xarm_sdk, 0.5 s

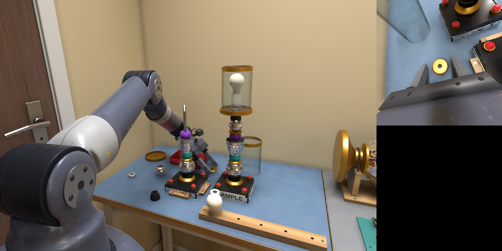R 676 -21 16, 1 -71 -71, -100 0 -1, 60. Base. Camera -122 -348 458, 84 45 -29, 46 -89 -4
arm.set_servo_cartesian([675.9, -21.1, 15.9, -179.2, -45.1, -90.4])
arm.set_gripper_position(466)
base.move(0.0, 0.0, 0.0)

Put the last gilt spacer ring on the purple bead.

arm.set_servo_cartesian([675.8, -20.9, 16.1, -179.2, -45.1, -90.4])
arm.set_gripper_position(265)
base.move(-0.2, 0.1, 0.0)
